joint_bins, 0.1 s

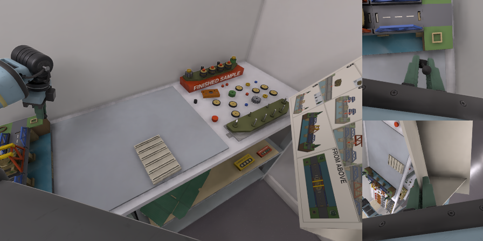R joints 128 62 -83 79 -56 101 -146, 478 -363 1257, 6 51 -86, -7 -86 -51, 3. L joints 80 70 -62 77 -119 104 121, 434 629 981, -19 35 -92, 88 47 0, 14. Torso joints 480. Base. Head 15 46. Camera 137 22 1403, 67 18 -72, 26 -97 0

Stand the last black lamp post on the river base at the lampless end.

128 128 128 128 128 128 128 8 128 128 128 128 128 128 128 22 128 122 134 128 128 128
